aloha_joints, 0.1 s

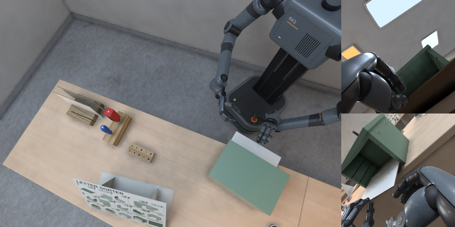R joints 9 29 -37 100 99 -34 19, 459 62 30, -33 94 -13, 94 31 -18, 36, tips 17 21 124, 26 73 125, 6 73 124, -15 73 121. L joints -2 39 -55 77 -106 -92 136, 454 241 27, 93 35 -8, -11 5 -99, 4, tips 17 -36 124, 24 -57 125, 6 -57 125, -14 -59 120. Torso joints 622. Base. Camera 892 186 1094, -13 -32 -94, -80 59 -9
[-0.029, 0.676, -0.952, 1.341, -1.856, -1.608, 2.378, 0.05, 0.017, -0.036, 0.124, 0.024, -0.057, 0.125, 0.006, -0.057, 0.125, -0.014, -0.059, 0.120, 0.154, 0.504, -0.653, 1.741, 1.721, -0.586, 0.339, 0.37, 0.017, 0.021, 0.124, 0.026, 0.073, 0.125, 0.006, 0.073, 0.124, -0.015, 0.073, 0.121, 0.622, 0.000, 0.000, 0.000]

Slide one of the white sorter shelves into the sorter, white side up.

[-0.078, 0.727, -0.937, 1.492, -1.753, -1.495, 2.328, 0.00, 0.017, -0.041, 0.124, 0.023, -0.051, 0.125, 0.006, -0.051, 0.125, -0.014, -0.056, 0.120, 0.154, 0.504, -0.653, 1.741, 1.721, -0.586, 0.339, 0.37, 0.017, 0.021, 0.124, 0.026, 0.073, 0.125, 0.006, 0.073, 0.124, -0.015, 0.073, 0.121, 0.622, 0.000, 0.000, 0.000]
